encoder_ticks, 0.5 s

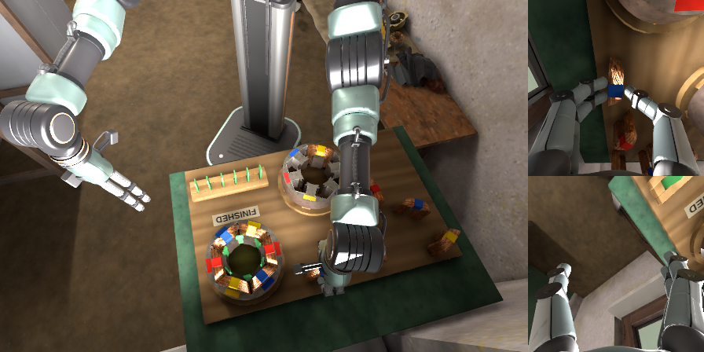R joints 52 -21 34 -13 -89 -72, 626 -19 180, 0 0 -100, 0 100 0, 126, tips 0 -75 146, 12 74 147, -12 74 147. L joints 40 24 40 19 -82 15, 571 482 97, 0 0 -100, -83 -56 0, 23, tips 0 20 146, 12 -20 147, -12 -20 147. Torso joints 781. Base. Camera 715 400 756, -41 -20 -89, -43 90 0
2645,1805,2439,1901,1038,1224,126,0,-75,146,12,74,147,-12,74,147,2498,2327,2498,2259,1115,2220,23,0,20,146,12,-20,147,-12,-20,147,781,0,0,2048

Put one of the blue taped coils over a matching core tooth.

2645,1805,2437,1902,1039,1224,126,0,-75,146,12,74,147,-12,74,147,2507,2323,2470,2255,1135,2214,2,0,9,142,12,-11,145,-12,-10,145,781,0,0,2048
